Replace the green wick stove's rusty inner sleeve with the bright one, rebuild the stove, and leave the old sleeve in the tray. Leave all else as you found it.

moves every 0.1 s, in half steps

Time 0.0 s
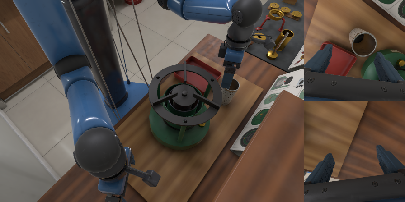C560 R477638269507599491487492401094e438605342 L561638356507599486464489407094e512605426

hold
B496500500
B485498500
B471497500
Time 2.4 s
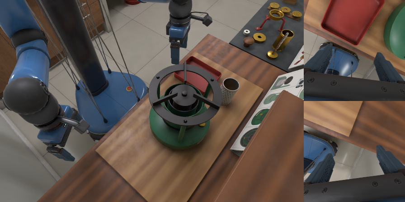C560 R438638297508599492488493401094e398605369 L521638384506599486464489408094e472605454

R553482512507484487460
R577474517510478482460
R592464520512476478460
R596458522513474476468
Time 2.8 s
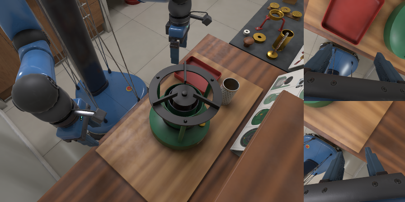C560 R456631301523597503505502400040e403602364 L520638384507599486464489408094e472605454

R596452525512474475500
R593446527510474473500
R590440530509474472500
R588434532509476472500
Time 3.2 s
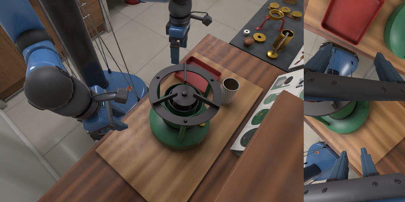C560 R477619307540590516525506403030e410598358 L521638384507599486464489408094e472605454

R586430532508476470500
R583428532508476470500
R576430533506478472500
R566436531505482473500
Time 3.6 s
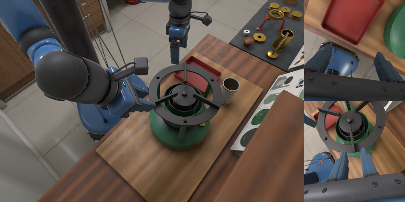C560 R495604314554579528543503410030e417594353 L521638384507599486464489408094e472605454

R546450522503488480500
R527468513502492487500
R511486506
hold
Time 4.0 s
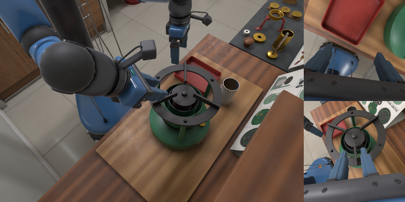C560 R500598316559575532547500412030e420592352 L521638384507599486464489408094e472605454

hold
hold
R503506503
R510516507500502500500
R519530515500506500500
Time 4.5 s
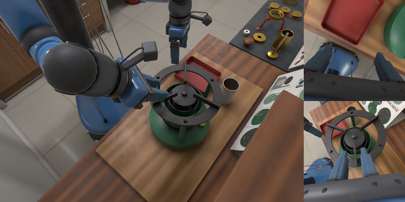C560 R501600317559574531547500412030e420592353 L521638384507599486464489408094e472605454

R526540519500508500500
R532544519499506499500
R534542518
R525532512500502500500
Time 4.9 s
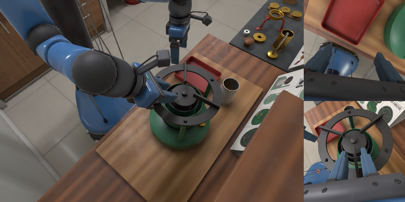C560 R508609321560574529543500410030e420594357 L521638384507599486464489408094e472605454

R515518507
hold
hold
hold
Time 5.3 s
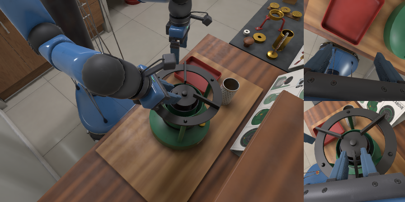C560 R510611321561574528543500410030e421594358 L521638384507599486464489408094e472605454

R500500500
R500500500500500500470
hold
hold
hold
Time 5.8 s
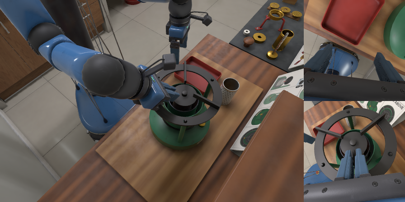C560 R510612321561574529543500410006e421594358 L521638384506599486464489408094e472605454

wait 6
R499498501
hold
hold
R500488500 L499500501500500500460
R499476499 L499498499500500500460
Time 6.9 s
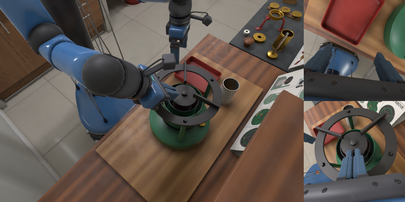C560 R510612321560574529543500410006e421594358 L521638384506599486464489408094e472605454

R496466493500504497500 L499490490497502497460
R486464483500510497500 L498482477496504493500
R468468464501516499500 L494466456493508484500
R453474442501520499500 L492450433489510477460
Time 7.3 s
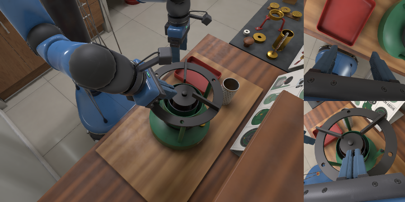C560 R507604317562575524536500407006e420594356 L520634378512598482460489409066e471604451

R444482429500524497500 L489440419486512474470
R439488422500526497500 L488438412486514471500
R438492421501526499500 L486438411488514470500
R438496421500528500500 L484438411488514470500
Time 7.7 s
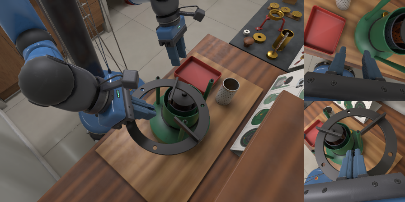C560 R493602300566574512517501401006e414594352 L517621359530591471449490415036e470602443

R440500419499528499500 L484436411488512470500
R441504424500526497500 L482438412489512469500
R445506431501524499500 L479444418491510470500
R450506440500522500500 L479450426492510474500
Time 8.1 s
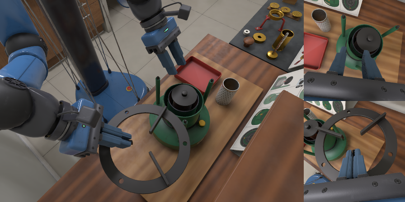C560 R480604283567574498497501400006e408594349 L513608340547579461440496420036e468597432

R466504458499516499500 L484464449493508481500
R481500477499508499500 L491480470496504487500
R492498491499504499500 L497490489
L500496500
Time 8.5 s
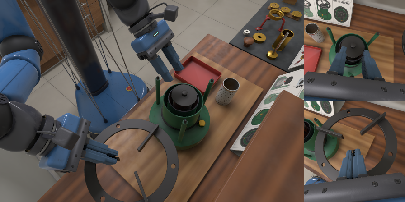C560 R474605277566574492488500401006e406594348 L510603331553573457436501423036e466595427

hold
hold
hold
hold
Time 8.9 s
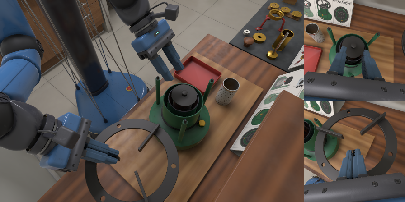C560 R475605277566574492488500401006e406594348 L511603331553573457436500423036e466595427

hold
L498498504
hold
hold
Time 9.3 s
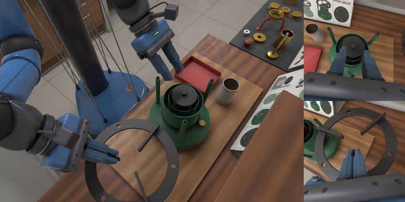C560 R475605277566574492488500401006e406594348 L511603332553573457436500423036e466595428

hold
L503504497
L510514493
L520526486
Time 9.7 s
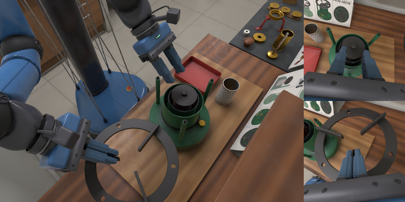C560 R475605277566574492488500401006e406594348 L512605330553573457436500423036e466595427

L529536478
L530540477
L529538478
L520530483
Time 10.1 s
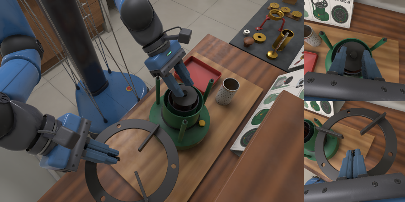C560 R475605277566574492488500401006e406594348 L519614325553573457437500423036e469593425

L512518489
hold
hold
L500498503
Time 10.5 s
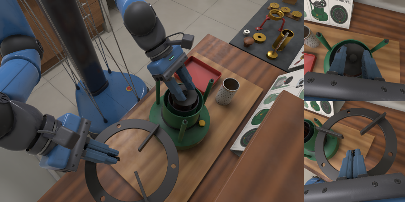C560 R475605277566574492488500401006e406594348 L520615324553573457436500423036e469592424

hold
hold
hold
L499498501499500499464
hold
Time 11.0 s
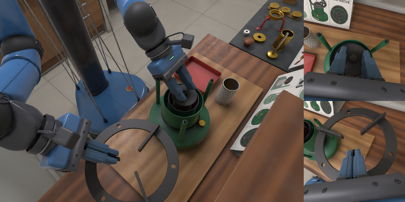C560 R475605277566574492488500401006e406594348 L520615324553573457436500423036e469593425

hold
R499496501
hold
hold
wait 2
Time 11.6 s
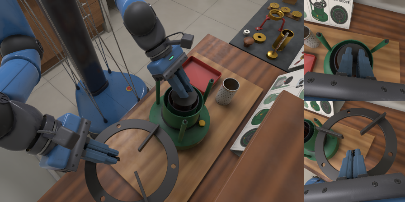C560 R475605277566574492488500401006e406594348 L520615324553573456436500423015e469593425

L499486501
L500474503
L498468513
L495472527
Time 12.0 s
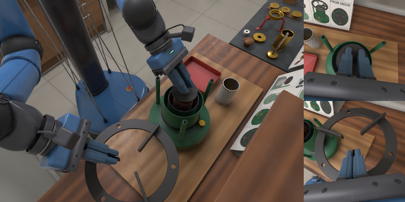C560 R475605277566574492488500401006e406594348 L520610326553573456436500423015e469593425

L493484551
L491500575500498500500
L490516590
L488528595
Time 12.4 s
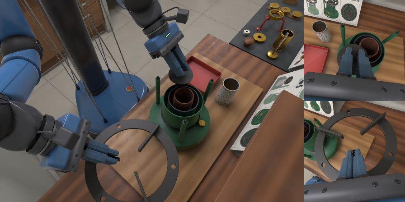C560 R475605277566574492488500401006e406594348 L518612342553573457437500423015e467599436

L487542590500498500500
L486554580
L487568568
L489580552500498500500
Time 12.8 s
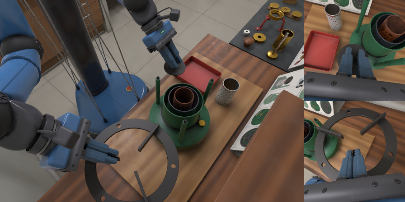C560 R475605277566574492488500401006e406594348 L515625359553573457438500422015e462606455

L491590537
L492596527
L495598518500498500500
L497598511
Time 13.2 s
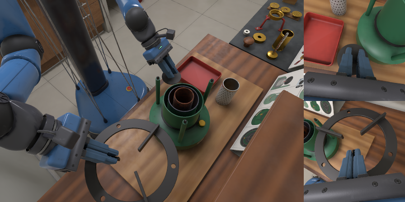C560 R475605277566574492488500401006e406594348 L514647364554573458439500421015e459608465

L497582506
L497564506
L497542503
L499524501
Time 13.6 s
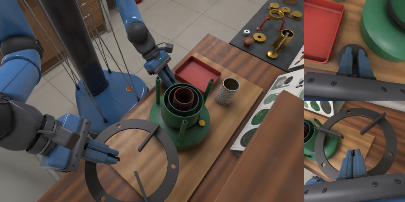C560 R475605277566574492488500401006e406594348 L514660364554573458439500421015e459608465

L499510501
hold
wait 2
L500500500500500500521
hold
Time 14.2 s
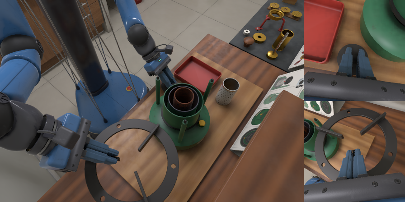C560 R475605277566574492488500401006e406594348 L514661364554573458439500421015e459608465

L499498501
hold
hold
hold
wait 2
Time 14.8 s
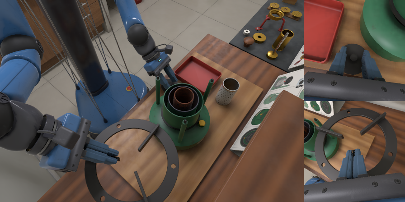C560 R475605277566574492488500401006e406594348 L514661364554573458439500421036e459608465

L496488504500500500538
L493474507
L491456505
L492438500501500501500
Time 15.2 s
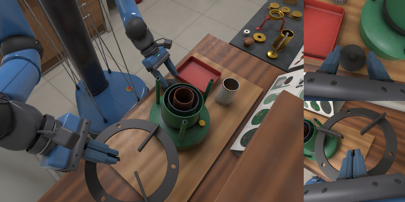C560 R475605277566574492488500401006e406594348 L513655365554573458439500421058e459608467

L497426489
L505418476501500501500
L512414466503502503500
L518412461
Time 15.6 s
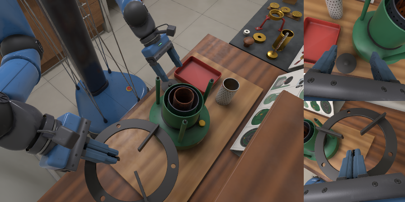C560 R475605277566574492488500401006e406594348 L514635359552575459438500422074e460607460

L521412455503500503500
L519416451
L515424449501502501500
L507432449501502501500
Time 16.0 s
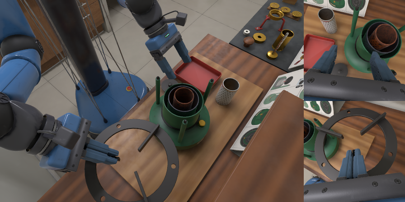C560 R475605277566574492488500401006e406594348 L517620349551576459437500422074e465603445

L497440448
L490450446501500501500
L483466447
L477476450500502503500
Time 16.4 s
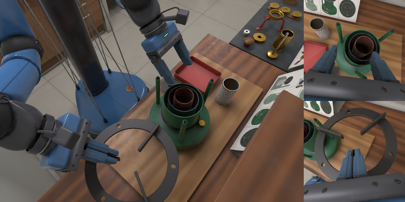C560 R475605277566574492488500401006e406594348 L515608336550577460437500422074e468597431

L478486463
L482492476
L490496490
hold
